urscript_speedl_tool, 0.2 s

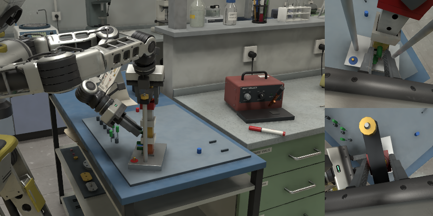R -46 385 1128, 5 92 38, 99 0 -12, 44. L -82 495 1133, 78 62 -11, -12 -2 -99, 22. Base. Camera 607, 0 34 94, 100 0 0

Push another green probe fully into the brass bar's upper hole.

speedl(in_tool([0.000, 0.000, 0.000, 0.00, 0.00, 0.00]), a=5) # right
rq_move(174) # right
speedl(in_tool([-0.037, -0.001, -0.045, 0.00, -0.02, 0.01]), a=5) # left
rq_move(204) # left
set_base([0.000, 0.000, 0.00])
